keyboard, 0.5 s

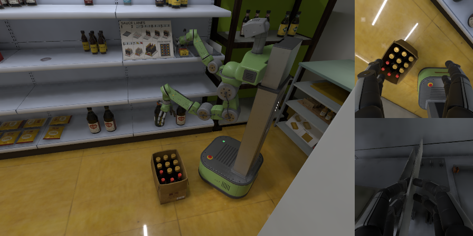R 27 514 1815, -44 50 74, 89 15 43, 0, tips 19 -9 147, 18 5 143, -18 4 143, -18 -11 147. L -57 902 1180, 0 100 0, 63 0 78, 126, tips 19 74 147, 18 -74 147, -18 -74 147, -18 74 147. Base. Camera 1489, 2 60 80, 100 -3 0

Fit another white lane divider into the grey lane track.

R> d28 r1 w6 l2 thumb -2 -12 5 index 0 2 1 middle 0 3 1 ring 0 -12 2
